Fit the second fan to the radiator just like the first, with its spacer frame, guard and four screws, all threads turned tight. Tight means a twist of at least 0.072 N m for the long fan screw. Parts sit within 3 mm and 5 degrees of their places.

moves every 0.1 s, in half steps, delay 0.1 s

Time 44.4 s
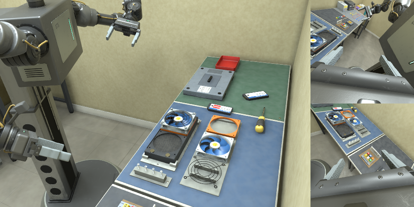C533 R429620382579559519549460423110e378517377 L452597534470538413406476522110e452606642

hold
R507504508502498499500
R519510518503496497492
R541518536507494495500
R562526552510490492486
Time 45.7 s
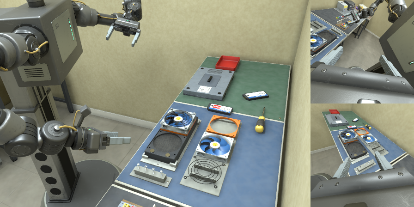C533 R466635414577543547561469427073e384550363 L452597534470538413406476522110e452606642

R598528575510484505500
R598528575509484507494
R599526573508484510500
R599522573506484511493
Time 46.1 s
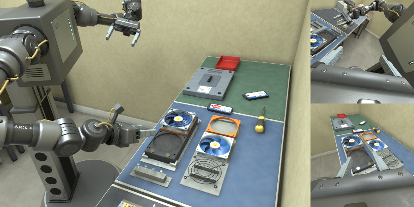C533 R485641429570542558570477433060e386579361 L452597534470538413406476522110e452606642

R599520574505484513500
R598520575503484514493
R600520576499484515500
R599518574497484516494
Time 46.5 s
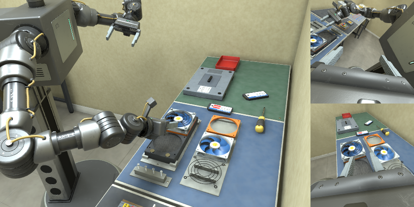C533 R505645444559545567579486440046e404608370 L452597534470538413406476522110e452606642

R600514570495486517500
R599514568494486517493
R599512568492486518500
R599510566489488517497
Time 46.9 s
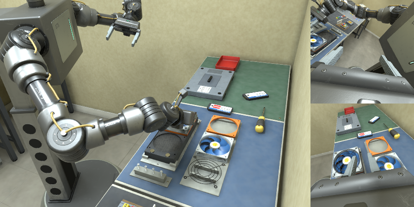C533 R526649458546553572586494450033e432613386 L452597534470538413406476522110e452606642

R590516561490490514500
R572530552491492512500
R549542540495496508500
R528550530
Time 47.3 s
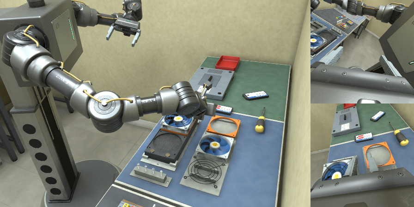C533 R542653471535561572590499457030e456606407 L453597534470538412406476522110e452606642

R514550521
R510544516
R508528510500500500500
hold
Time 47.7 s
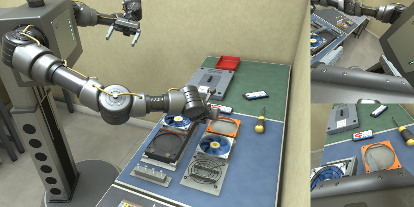C533 R545662475534562571590500457030e461606417 L452597534470538413406476522110e452606642

R500502500
hold
hold
hold
